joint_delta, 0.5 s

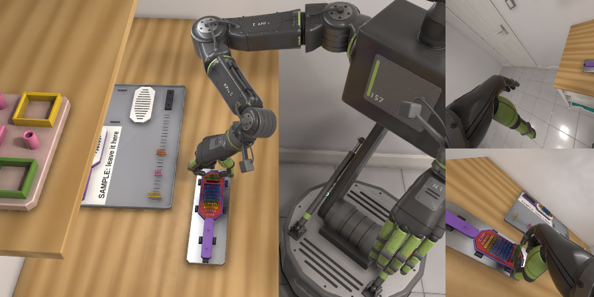R joints 81 50 -88 120 49 -106 116, 457 -250 58, 1 0 -100, 64 -77 0, 19, tips 17 22 106, 17 70 108, 6 43 69, -10 41 62, -21 40 56. L joints 117 48 -76 105 85 -98 56, 463 201 351, 0 0 -100, -100 0 0, 96, tips 15 12 123, 21 -106 124, 4 -106 125, -13 -107 122, -28 -104 102. Torso joints 342. Base. Camera 938 278 1087, -43 -44 -79, -70 71 -1

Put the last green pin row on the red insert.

R471497485491469521511498t500501499i501498499m500500501r500500500l500499500 B500500500
